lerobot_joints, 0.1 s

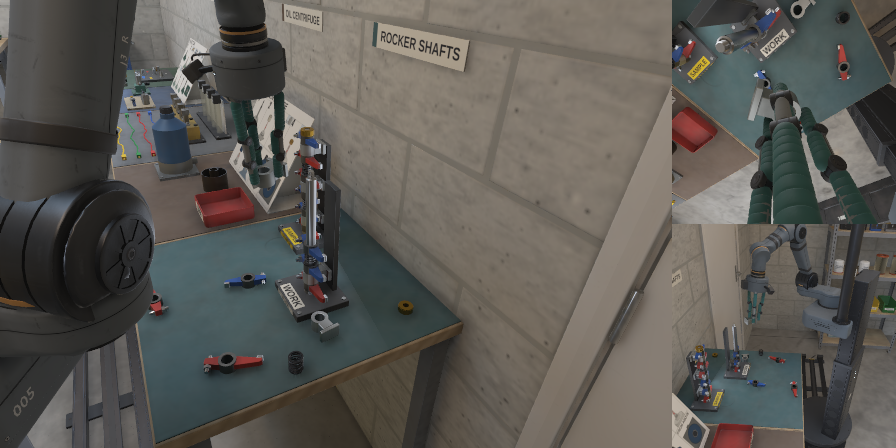R joints -5 -75 19 96 -20 67 30, 295 396 322, 5 13 -99, 53 -84 -8, 33. Torso joints 869. Base. Camera 428 -250 608, -1 86 -51, 100 3 3
{"j1.pos": -4.6, "j2.pos": -74.7, "j3.pos": 19.0, "j4.pos": 96.5, "j5.pos": -19.7, "j6.pos": 66.8, "j7.pos": 29.5, "grip.pos": 26, "t1.pos": 868.7, "forward.pos": 0.0, "left.pos": 0.0, "turn_left.pos": 0.0}

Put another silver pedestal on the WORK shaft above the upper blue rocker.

{"j1.pos": -10.9, "j2.pos": -62.7, "j3.pos": 23.4, "j4.pos": 83.2, "j5.pos": -23.6, "j6.pos": 82.0, "j7.pos": 34.0, "grip.pos": 20, "t1.pos": 868.7, "forward.pos": -0.1, "left.pos": 0.0, "turn_left.pos": 0.0}
